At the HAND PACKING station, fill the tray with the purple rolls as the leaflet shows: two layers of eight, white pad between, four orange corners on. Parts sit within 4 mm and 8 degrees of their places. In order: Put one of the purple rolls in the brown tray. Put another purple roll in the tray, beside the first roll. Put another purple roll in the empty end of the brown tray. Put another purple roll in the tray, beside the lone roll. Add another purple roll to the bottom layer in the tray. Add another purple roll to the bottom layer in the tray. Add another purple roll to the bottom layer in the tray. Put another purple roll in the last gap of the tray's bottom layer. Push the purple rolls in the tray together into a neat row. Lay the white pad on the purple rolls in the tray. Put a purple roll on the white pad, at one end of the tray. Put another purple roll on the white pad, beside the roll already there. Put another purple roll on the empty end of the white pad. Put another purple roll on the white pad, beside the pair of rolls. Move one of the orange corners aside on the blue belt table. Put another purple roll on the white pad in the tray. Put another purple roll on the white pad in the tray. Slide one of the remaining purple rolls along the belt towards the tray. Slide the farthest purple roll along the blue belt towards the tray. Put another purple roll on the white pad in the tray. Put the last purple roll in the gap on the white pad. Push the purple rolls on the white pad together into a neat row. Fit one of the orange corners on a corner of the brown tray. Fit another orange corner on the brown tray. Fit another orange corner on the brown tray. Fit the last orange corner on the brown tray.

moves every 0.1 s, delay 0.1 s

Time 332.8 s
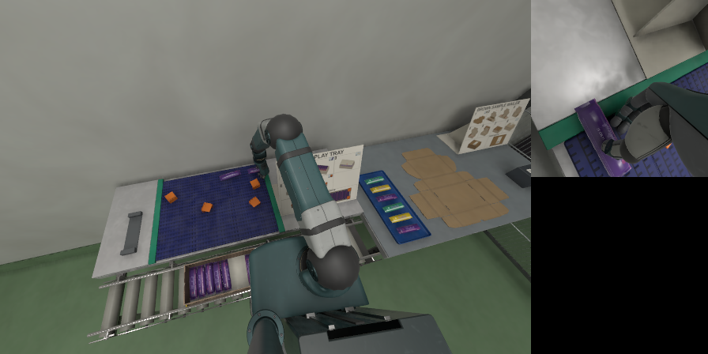C556 R487705405466583545548556433022t515528625i521565625m504565625e508579344 E493556

Rt499503500
hold
Rt500497499i500506500m500506500
R501499499t500486499i500515500m500514500
R501495500t500483499
R500484500m500510500
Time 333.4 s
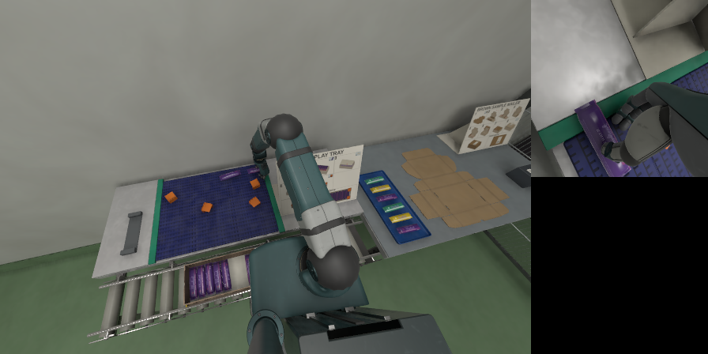C556 R487705405466583545548556433037t514521624i521573625m504573625e508579344 E493556

R500474500500499500500t501496500i500505500
R498462499501494501500i500501500m500501500
R496453498502488501500
R493447498505478502500t500501500
